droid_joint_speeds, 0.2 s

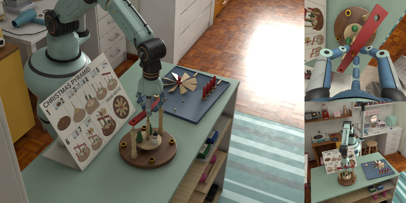R joints 24 40 71 2 65 -13, 545 -243 199, -4 0 -100, 98 -19 -4, 26, tips 0 -24 147, 15 12 144, -15 12 145. Torso joints 300. Base. Camera 1097 -1313 1114, -36 72 -59, 89 45 0

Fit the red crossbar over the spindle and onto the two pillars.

[0.02, 0.03, 0.07, 0.00, -0.09, -0.02, 0.92, 0.000, 0.000, 0.000, 0.000, 0.000, 0.000, 0.000, 0.000, 0.000, 0.000, 0.000, 0.000, 0.00]
